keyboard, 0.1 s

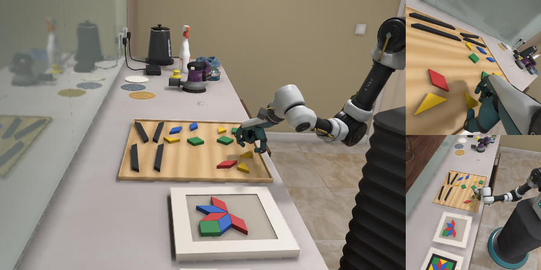R 181 516 1134, 0 100 0, -73 0 69, 23, tips 16 20 106, 17 74 107, 6 44 74, -10 40 66, -22 39 59. Base. Camera 548, 2 38 92, 100 -6 0

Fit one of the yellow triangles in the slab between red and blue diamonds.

> d1 f2 w1
